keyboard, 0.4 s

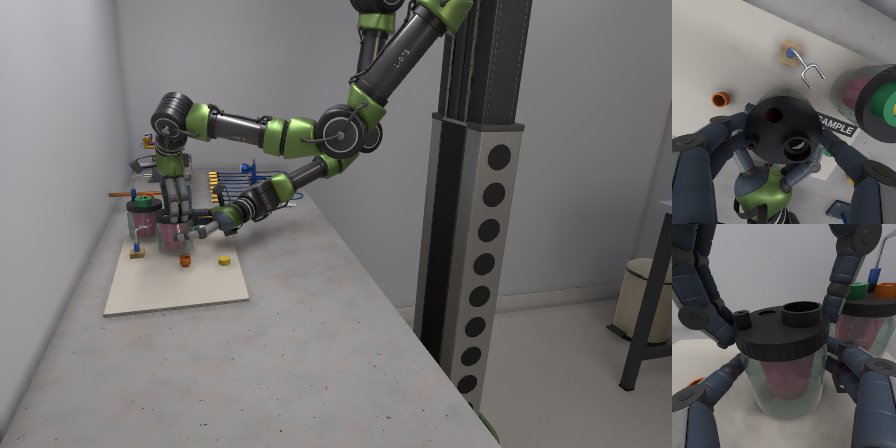R -359 406 1071, -91 18 -38, -39 0 92, 76, tips 0 -46 145, 12 47 146, -12 47 146. L -365 359 1071, 0 100 -1, -54 1 84, 74, tips 0 46 145, 12 -46 146, -12 -45 147. Base. Camera 1312, 1 33 94, 100 -3 0

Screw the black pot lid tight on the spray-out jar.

R> w1 q6 x15 L> d1 e43 x15
